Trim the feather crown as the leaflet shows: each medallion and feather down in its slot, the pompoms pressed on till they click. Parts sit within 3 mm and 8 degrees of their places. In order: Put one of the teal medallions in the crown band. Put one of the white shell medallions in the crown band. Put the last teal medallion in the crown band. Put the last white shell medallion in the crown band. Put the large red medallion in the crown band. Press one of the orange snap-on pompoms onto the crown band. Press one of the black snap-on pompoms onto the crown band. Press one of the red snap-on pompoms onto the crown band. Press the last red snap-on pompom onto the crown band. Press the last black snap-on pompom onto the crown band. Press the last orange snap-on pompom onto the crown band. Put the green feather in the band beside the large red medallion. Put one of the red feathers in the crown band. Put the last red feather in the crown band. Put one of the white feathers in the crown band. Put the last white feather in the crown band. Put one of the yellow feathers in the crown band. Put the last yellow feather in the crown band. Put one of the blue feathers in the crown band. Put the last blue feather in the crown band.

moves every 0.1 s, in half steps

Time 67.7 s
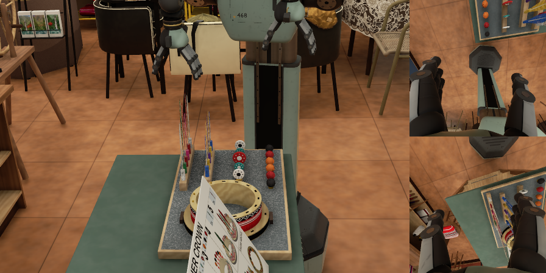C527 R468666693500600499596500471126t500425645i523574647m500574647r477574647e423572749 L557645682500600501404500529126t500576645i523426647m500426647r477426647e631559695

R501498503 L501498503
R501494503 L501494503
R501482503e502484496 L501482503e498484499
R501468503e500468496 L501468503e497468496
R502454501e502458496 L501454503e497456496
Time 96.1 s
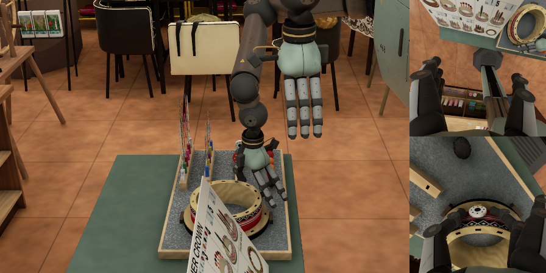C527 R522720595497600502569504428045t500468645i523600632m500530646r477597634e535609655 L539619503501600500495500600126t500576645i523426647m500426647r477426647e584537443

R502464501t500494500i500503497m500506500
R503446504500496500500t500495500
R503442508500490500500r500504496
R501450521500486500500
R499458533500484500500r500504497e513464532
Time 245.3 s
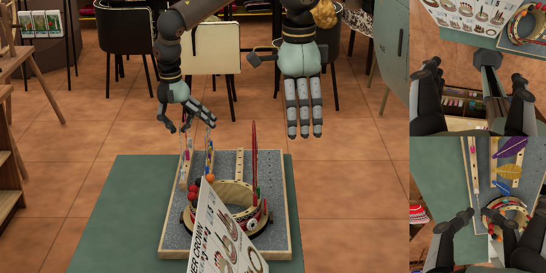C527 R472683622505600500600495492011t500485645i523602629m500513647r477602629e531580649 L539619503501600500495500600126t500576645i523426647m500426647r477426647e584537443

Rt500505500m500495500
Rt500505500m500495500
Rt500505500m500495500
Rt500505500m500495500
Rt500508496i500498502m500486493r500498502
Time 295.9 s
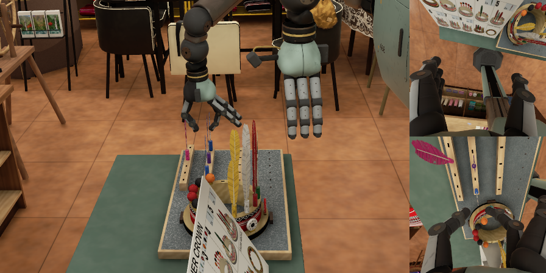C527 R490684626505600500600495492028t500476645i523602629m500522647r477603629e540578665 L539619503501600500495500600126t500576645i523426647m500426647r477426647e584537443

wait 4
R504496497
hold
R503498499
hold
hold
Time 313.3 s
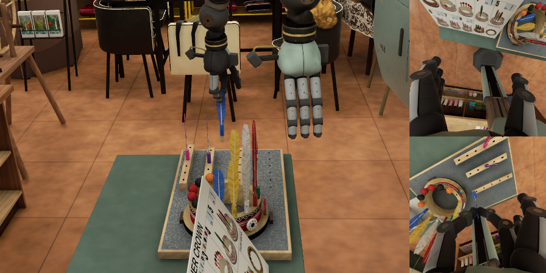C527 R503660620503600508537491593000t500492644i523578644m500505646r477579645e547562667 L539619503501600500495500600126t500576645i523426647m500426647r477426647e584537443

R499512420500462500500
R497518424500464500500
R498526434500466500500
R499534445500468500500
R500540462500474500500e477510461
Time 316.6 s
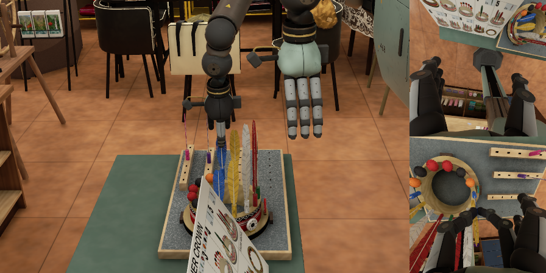C527 R502682599500599511496489599000t500492644i523578644m500505646r477579645e532573646 L539619502501600500495500600126t500576645i523426647m500426647r477426647e584537443

R502512501
R502508501
R502506501
hold
R504502502
hold
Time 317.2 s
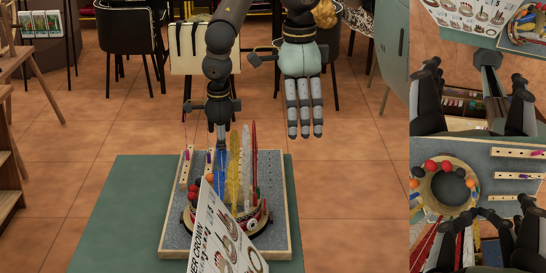C527 R502685599500599511496489599000t500492644i523578644m500505646r477579645e531574646 L539619502501600500495500600126t500576645i523426647m500426647r477426647e584536443

hold
Rt500517490m500471482
R502500501t500506497m500489495
R504498502t500499500m500500501
R504498502m500501500
hold
R502498501t500499500m500500499
Rt500497500i500502499m500502499r500502499
Rt500492500i500509496m500508499r500509495
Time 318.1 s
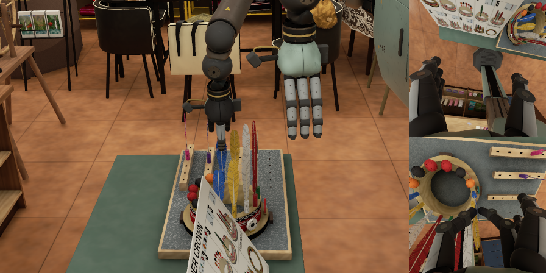C527 R502684599500599511496489599002t500489644i523578644m500508647r477579645e531574646 L539619503501600500495500600126t500576645i523426647m500426647r477426647e584537443

Rt500491500i500513493m500509499r500514492
R502496501t500498500i500517490m500503500r500517489
R502478501t500497501i500515490m500502501
R504454502t500495501i500511492m500504501r500510492
R504430502t500491500m500508500
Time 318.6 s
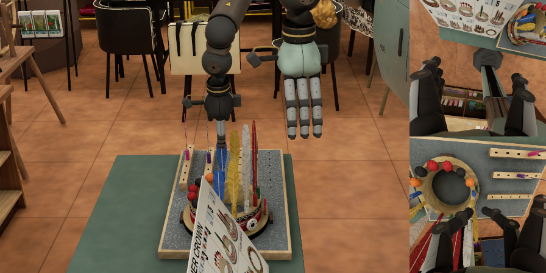C527 R502681599500599511496489599015t500482645i523598633m500515647r477597634e532571647 L539619502501600500495500600126t500576645i523426647m500426647r477426647e584537443

R504414505t500489500i500503497m500511500r500504496
R507416513t500488500m500512500
R510428519m500509500e525456517
R512446529t500495500i500503497r500501499e527458518
R513464536i500503497e527460518
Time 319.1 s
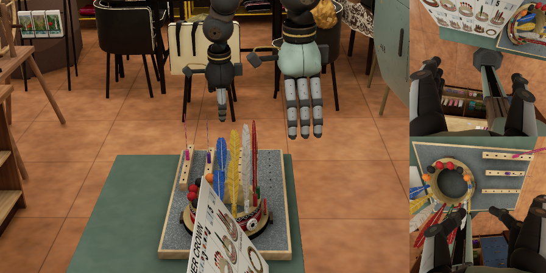C527 R503660603500599511496489599043t500468645i523600632m500529647r477602629e539559652 L539619502501600500495500600126t500576645i523426647m500426647r477426647e584537443

R516482547e527476530
R520498556e526494541
R523512568i500503498
R525522576
R523528564i500503497
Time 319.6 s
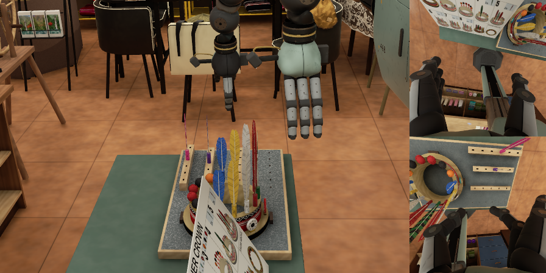C527 R508661619500599511496489599045t500468645i523601631m500530647r477602629e548558665 L539619502501600500495500600126t500576645i523426647m500426647r477426647e584537443

R515528540
R509520518e501522516
R504508505
hold
hold
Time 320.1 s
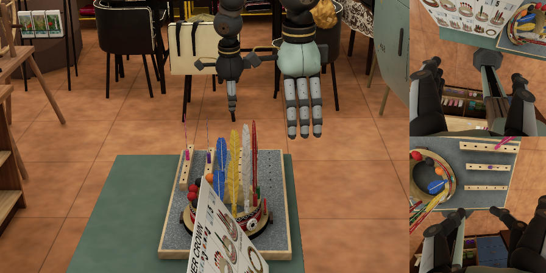C527 R510665625500599511496489599045t500468645i523603629m500530647r477602629e549562670 L539619503501600500495500600126t500576645i523426647m500426647r477426647e584536443

hold
hold
hold
hold
hold
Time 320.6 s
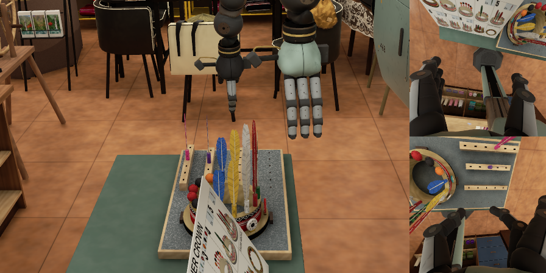C527 R510665625500599511496489599045t500468645i523603629m500530647r477602629e549561670 L539619503501600500495500600126t500576645i523426647m500426647r477426647e584536443

hold
hold
hold
hold
hold
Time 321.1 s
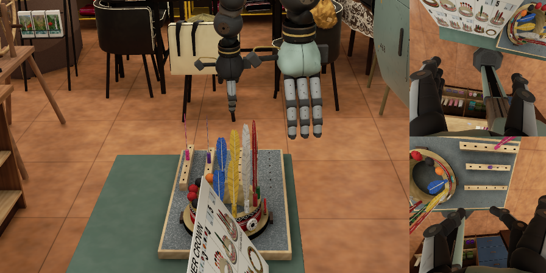C527 R510665625500599511496489599045t500468645i523603629m500530647r477602629e549561670 L539619503501600500495500600126t500576645i523426647m500426647r477426647e584536443

done
